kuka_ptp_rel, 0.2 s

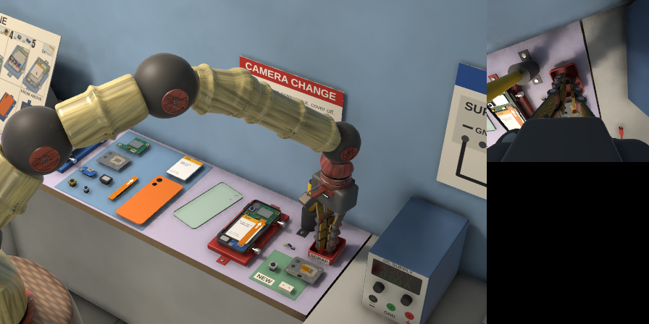R joints 28 43 24 61 2 53 -19, 677 -336 33, 0 3 -100, -17 -99 -3, 8. Torso joints 248. Camera -438 -1000 1280, 61 49 -62, 63 -78 0

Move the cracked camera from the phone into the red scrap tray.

PTP_REL {A1 -0.01, A2 0.23, A3 0.17, A4 0.01, A5 0.01, A6 -0.43, A7 -0.01}
GRIP(8.8)
